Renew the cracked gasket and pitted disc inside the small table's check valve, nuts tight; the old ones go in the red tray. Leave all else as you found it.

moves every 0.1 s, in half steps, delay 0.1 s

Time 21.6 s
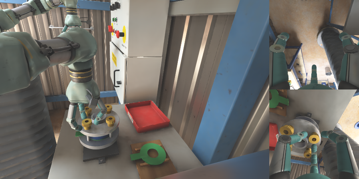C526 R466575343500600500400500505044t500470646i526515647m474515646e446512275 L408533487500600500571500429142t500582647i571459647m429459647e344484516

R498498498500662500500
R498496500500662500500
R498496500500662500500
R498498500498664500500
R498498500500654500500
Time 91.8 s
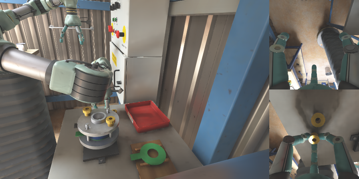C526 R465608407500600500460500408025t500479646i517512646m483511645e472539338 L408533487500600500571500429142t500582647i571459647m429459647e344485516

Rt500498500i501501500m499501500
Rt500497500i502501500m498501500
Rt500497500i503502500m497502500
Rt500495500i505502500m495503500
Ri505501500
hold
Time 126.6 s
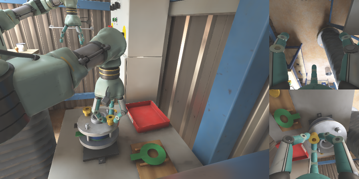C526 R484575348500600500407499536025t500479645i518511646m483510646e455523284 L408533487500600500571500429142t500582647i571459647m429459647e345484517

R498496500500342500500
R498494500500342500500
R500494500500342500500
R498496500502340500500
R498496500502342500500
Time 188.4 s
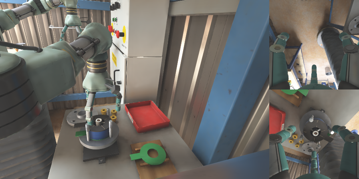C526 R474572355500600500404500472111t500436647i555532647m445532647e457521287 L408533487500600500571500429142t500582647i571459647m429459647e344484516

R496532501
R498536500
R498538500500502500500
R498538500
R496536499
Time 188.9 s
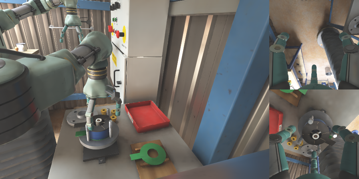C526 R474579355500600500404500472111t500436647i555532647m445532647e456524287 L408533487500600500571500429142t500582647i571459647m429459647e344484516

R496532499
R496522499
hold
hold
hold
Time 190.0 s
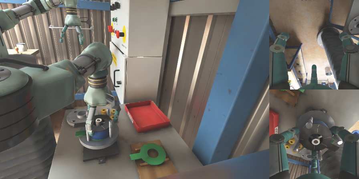C526 R474585355500600500404500472098t500447647i551529647m449529647e456526287 L408533487500600500571500429142t500582647i571459647m429459647e344484516

hold
Rt500503499i497498500m502499500
Rt500504499i495498500m503499500
Rt500506499i495497500m504498500
Rt500506499i495497500
Rt500507499i494496500m505497500
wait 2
R498492500
R498488500
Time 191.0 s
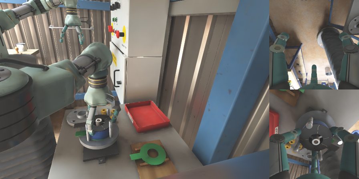C526 R474585355500600500404500472092t500452646i549529647m451529647e456526287 L408533487500600500571500429142t500582647i571459647m429459647e344484516

R498484500
R496482501
R498480500
R498480500
R498484500
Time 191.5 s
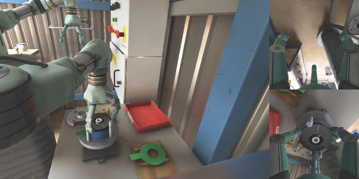C526 R474583355500600500404500473092t500452646i549529647m451529647e456525287 L408533487500600500571500429142t500582647i571459647m429459647e344484516

hold
hold
hold
hold
R498492498
R498486498
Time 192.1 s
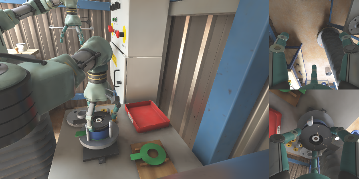C526 R474581355500600500404500473092t500452646i549529647m451529647e456525287 L408533487500600500571500429142t500582647i571459647m429459647e344484516

R498478498
R496472501
R496466501
R498462500
R498460500
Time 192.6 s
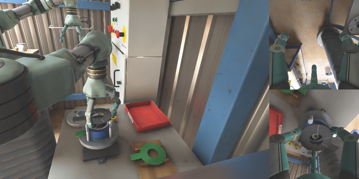C526 R474577355500600500404500472092t500452646i549529647m451529647e456523287 L408533487500600500571500429142t500582647i571459647m429459647e344484516

R498460502
R504460507498502500500
R514464517500506500500
R536478541500514500500
R555492564500522500500
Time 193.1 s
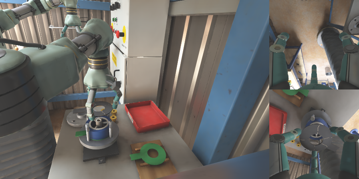C526 R475569356500600500403500474092t500452646i549529647m451529647e458521288 L408533487500600500571500429142t500582647i571459647m429459647e344484516

R574504586500528500500
R582510597500532500500
R587512602500534498500
R587516602500536498500
R585526598500536498500
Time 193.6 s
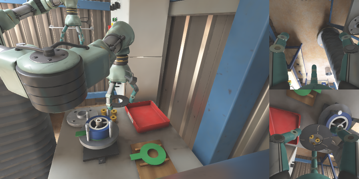C526 R491571374499600500400499494092t500452646i549529647m451529647e467524306 L408533487500600500571500429142t500582647i571459647m429459647e344484516

R582542595500536498500
R576560588500536498500
R573574582500536498500
R568584579500536498500
R568586577500534498500e498536623
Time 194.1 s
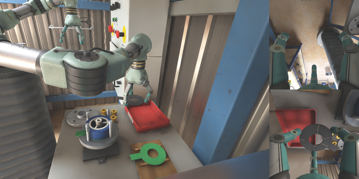C526 R508581392499600500402499519092t500452646i549529647m451529647e473528329 L408533487500600500571500429142t500582647i571459647m429459647e344484516

R563582572502532498500e494530624
R557574565502530498500
R546558551502524498500
R533544538500518498500
R519526521
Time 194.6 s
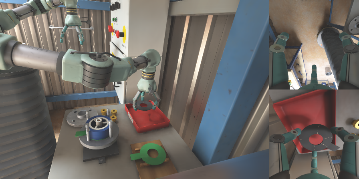C526 R520597406499600500408499539092t500452646i549529647m451529647e472534352 L408533487500600500571500429142t500582647i571459647m429459647e344484516

R506512509502506498500
hold
R498498498
hold
hold
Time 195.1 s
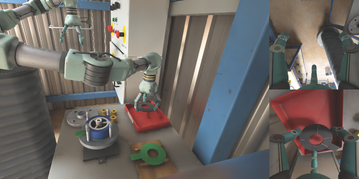C526 R522600408500600500410500543092t500452646i549529647m451529647e471535359 L408533487500600500571500429142t500582647i571459647m429459647e344484516

R498514498
R495530497500502500500
R495544497
R495548497
R497542497
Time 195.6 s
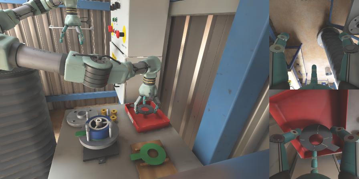C526 R522605408500600500410500543092t500452646i549529647m451529647e470537360 L408533487500600500571500429142t500582647i571459647m429459647e344484516

R497532497
R497518497
R496506499
hold
hold
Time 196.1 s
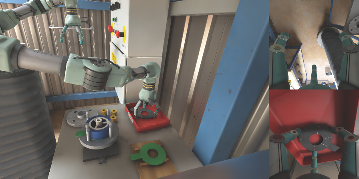C526 R522610408500600500410500544092t500452646i549529647m451529647e469540362 L408533487500600500571500429142t500582647i571459647m429459647e344484516

Rt500499501i499498500m501498500
Rt500498502i498498500m502497500
Ri498497500m503496500
Rt500501501i497497500m504496500
R495498495t500504500i496497500m505497500
Rt500506498i495498500m506498500
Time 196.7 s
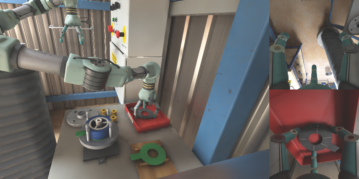C526 R522610408500600500410500544093t500449648i550528646m450527647e469541362 L408533487500600500571500429142t500582647i571459647m429459647e344484516

hold
hold
Rt500502499i499500500m501501500
Rt500503500i498500500
Ri497500501
Rt500502500i498500500
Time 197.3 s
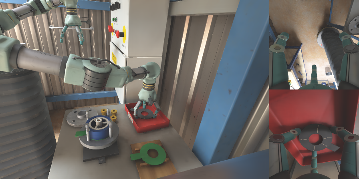C526 R522610408500600500410500544093t500451646i550529646m450529646e469541361 L408533487500600500571500429142t500582647i571459647m429459647e344484516

Rt500499500i500499500m501499500
Rt500498500i501500500m499500500
Rt500496500i503501500m498500500
R497496497t500496500i504502500m496502500
Rt500489500i508504500m493504500
Rt500490500i508504500m494503500
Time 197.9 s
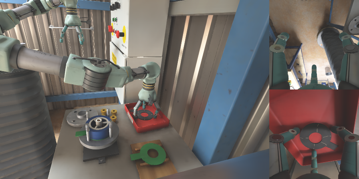C526 R522610408500600500410500544100t500446646i553530647m448530646e469541361 L408533487500600500571500429142t500582647i571459647m429459647e344484516

Ri503502500m497501500
Ri498499500m501499500
hold
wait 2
R496492499i499500500
R496486499
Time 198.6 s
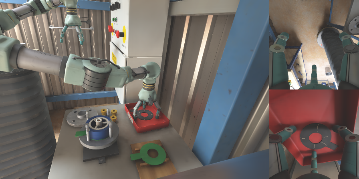C526 R522610408500600500410500544110t500438646i555532647m445531646e469541361 L408533487500600500571500429142t500582647i571459647m429459647e344484516

R498476498
R497464497
R497452497
R495440497
R495446497
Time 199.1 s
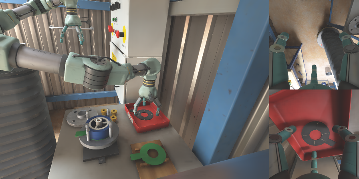C526 R522605408500600500410500544110t500438646i555532647m445531646e470538359 L408533487500600500571500429142t500582647i571459647m429459647e344484516

R496462499
hold
hold
hold
hold
R487484486500502500500t500508500i493496500m508496500
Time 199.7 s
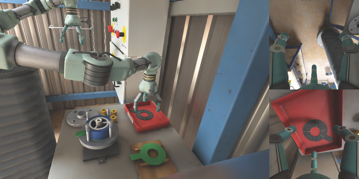C526 R522599408500600500410500544110t500438646i555532647m445531646e471535358 L408533487500600500571500429142t500582647i571459647m429459647e344484516

R476470474500506500500t500511500i490494500m511494500
R460452455500508500500t500510500i490494500m511494500
R447436442500510500500t500506500i490494500m511494500
R436424430500512500500t500504500i490494500m511494500
R428416423500514500500t500504500i490494500m510494500
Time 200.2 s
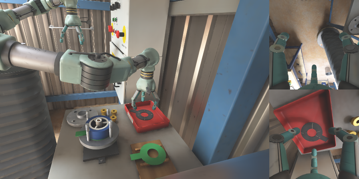C526 R517593403500600500412500547086t500448646i544526647m457525647e473534346 L408533487500600500571500429142t500582647i571459647m429459647e344484516

R425412420500516502500t500506500i490494500m510494500
R423410418500516502500t500511500i490494500m510494500e493472399
R421414417500514502500t500512500i490494500m510494500
R418424413498514502500t500512500i489494500m510494500
R415444408498514502500t500512500i494497500m504498500
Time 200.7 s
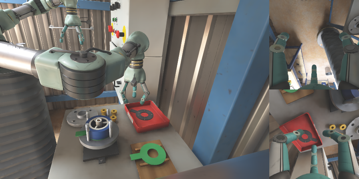C526 R503576387501600501417500556055t500460647i529517647m472516647e472528323 L408533487500600500571500429142t500582647i571459647m429459647e344484516

R409466403498516502500t500512500i495497500m505497500
R404484398500516502500t500501500i497498499m503498499
R404494398500516500500t500504498i490494497m510494497
R410498405500514500500t500502499i498499499m502499499
R418504415498512500500t500508498i494497498m506497498
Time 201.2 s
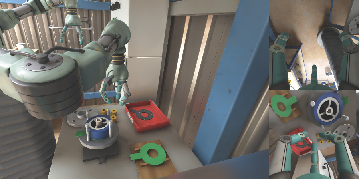C526 R485570368501600501423500564034t500471646i520512646m480511646e465525301 L408533487500600500571500429142t500582647i571459647m429459647e344484517

R437510434498510502500t500500501i503502501m496502501
R453514453t500499500i499499500m501500500
R471512471t500504499i494496498m506497498
R485506487500502500500t500501500i500499500m501500500
Rt500505499i495497498m505497498
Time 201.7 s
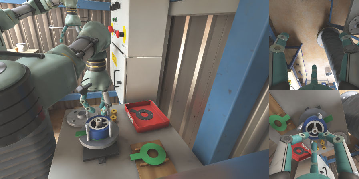C526 R473572355500600500428500569026t500476645i517510645m483510645e457525287 L408533487500600500571500429142t500582647i571459647m429459647e344484516

R498498498t500498502i506504503m494503503
Rm494503502
Ri506504502
hold
hold
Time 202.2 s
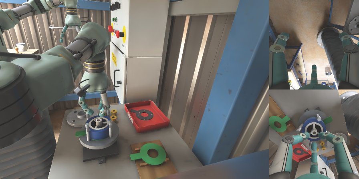C526 R472572354500600500428500569030t500476647i520511647m480511646e456525287 L408533487500600500571500429142t500582647i571459647m429459647e344484516

R498498502
hold
hold
hold
R498512500
R498526500
